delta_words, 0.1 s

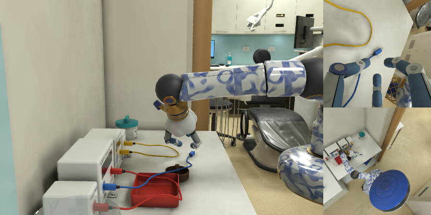R 77 295 934, 22 72 66, 94 -34 6, 31, tips 0 -24 147, 21 12 146, -20 12 147. Base. Camera 1269, 0 20 98, 100 0 0

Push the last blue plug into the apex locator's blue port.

R right 3 down 5 away 8 tipaway 0 open 1t500500500i500500500m500500500
